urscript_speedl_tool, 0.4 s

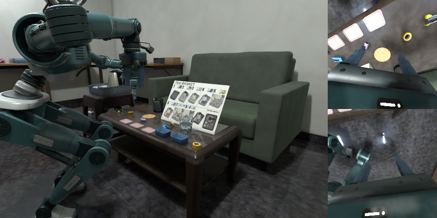R -121 95 738, 1 100 0, 78 0 -63, 70. L -206 251 1269, -1 100 0, -14 -1 99, 93. Base. Camera 817, 0 26 96, 100 1 0

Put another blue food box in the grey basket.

speedl(in_tool([0.000, 0.000, 0.000, 0.00, 0.00, 0.00]), a=5) # right
rq_move(93) # right
speedl(in_tool([-0.109, -0.246, 0.064, 0.00, -0.01, -0.59]), a=5) # left
rq_move(40) # left
set_base([0.000, 0.000, 0.000])
